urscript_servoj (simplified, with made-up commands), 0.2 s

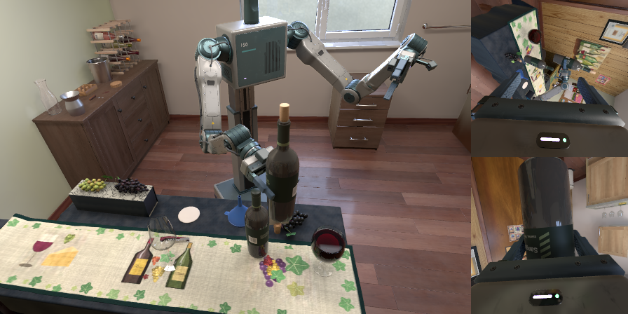R joints 40 16 85 31 -55 -14, 843 -330 401, 93 20 -32, -21 98 0, 83. L joints 47 24 95 79 -95 -114, 681 228 504, 37 -81 -45, 33 -34 88, 110. Torso joints 823. Camera 1319 -658 923, -75 31 -59, 42 90 -7
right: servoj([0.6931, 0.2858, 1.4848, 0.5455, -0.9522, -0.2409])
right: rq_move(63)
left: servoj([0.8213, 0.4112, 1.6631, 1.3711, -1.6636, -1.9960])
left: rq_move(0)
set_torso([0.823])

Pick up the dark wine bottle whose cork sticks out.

right: servoj([0.6696, 0.1821, 1.5587, 0.5185, -1.0049, -0.2797])
right: rq_move(87)
left: servoj([0.9298, 0.2388, 1.5300, 1.2640, -1.7571, -1.8262])
left: rq_move(93)
